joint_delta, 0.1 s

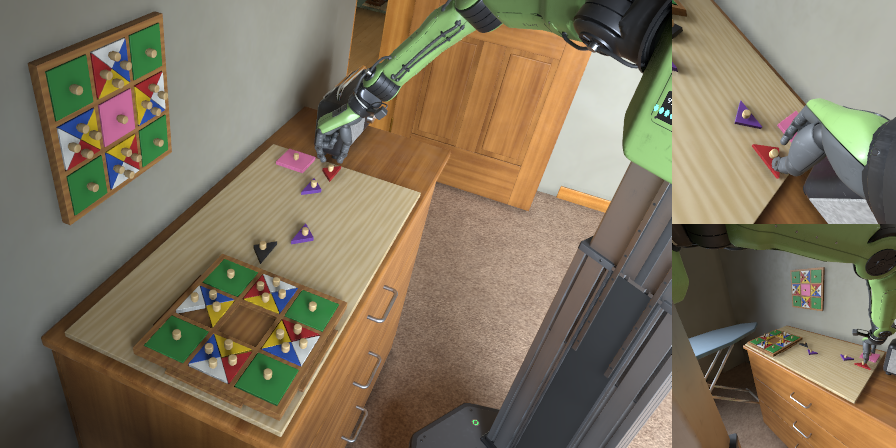R joints -54 69 61 10 99, 167 -681 57, -4 5 -100, 81 -58 -6, 13, tips 15 27 125, 15 66 126, 6 44 75, -10 40 66. Torso joints 877. Base. Camera 918 287 802, -50 -61 -61, -82 56 11

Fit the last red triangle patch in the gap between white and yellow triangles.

R545457493470451501t500500500i499501500m500500500r500500500 B500500500
